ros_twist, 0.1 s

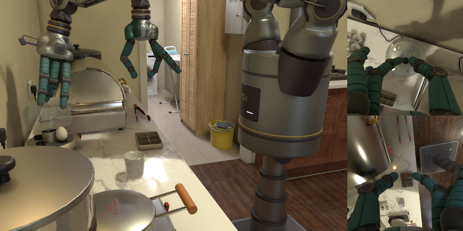R 559 -282 1186, 0 0 -100, -98 17 0, 45, tips 0 -38 232, 37 164 207, 0 35 235, -37 161 210. L 963 -142 1143, 29 8 -95, 28 -96 0, 17, tips 0 25 231, 37 -125 232, 0 -20 234, -37 -131 230. Camera 812 1043 1400, -28 -91 -30, -96 29 0

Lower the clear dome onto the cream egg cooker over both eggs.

right_twist: {linear: {x: 0.000, y: 0.000, z: 0.000}, angular: {x: 0.00, y: 0.00, z: 0.00}}
right_gripper: {position: 0.045}
right_thumb: {thumb_x: 0.000, thumb_y: 0.000, thumb_z: 0.000}
right_index: {index_x: 0.000, index_y: 0.000, index_z: 0.000}
right_middle: {middle_x: 0.000, middle_y: 0.000, middle_z: 0.000}
right_ring: {ring_x: 0.000, ring_y: 0.000, ring_z: 0.000}
left_twist: {linear: {x: 0.011, y: 0.009, z: -0.106}, angular: {x: 0.00, y: 0.00, z: 0.00}}
left_gripper: {position: 0.002}
left_thumb: {thumb_x: 0.000, thumb_y: 0.000, thumb_z: 0.000}
left_index: {index_x: 0.000, index_y: 0.000, index_z: 0.000}
left_middle: {middle_x: 0.000, middle_y: 0.000, middle_z: 0.000}
left_ring: {ring_x: 0.000, ring_y: 0.000, ring_z: 0.000}
